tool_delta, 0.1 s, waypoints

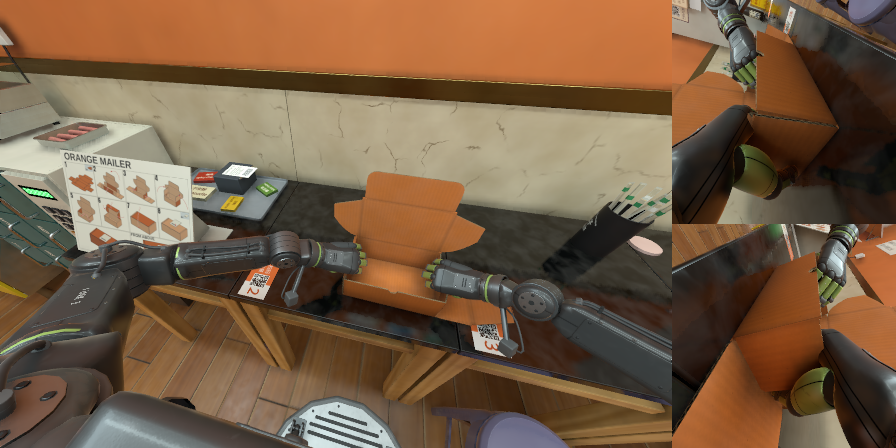R 259 531 324, -3 81 59, -96 -18 21, 0, tips 15 39 124, 21 52 124, 4 52 125, -13 52 122, -29 53 110. L 44 521 369, 29 81 52, -95 18 26, 8, tips 14 -33 123, 21 -55 124, 4 -57 124, -12 -59 121, -29 -60 109. Base. Camera 550, 0 69 72, 100 0 0

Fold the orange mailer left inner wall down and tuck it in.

R508497509500499500500t504518493i500492497m501496498r501496499l503496498 L512505513500500500493t502489497i500502499m500502499r500501500l501503499 B500500500
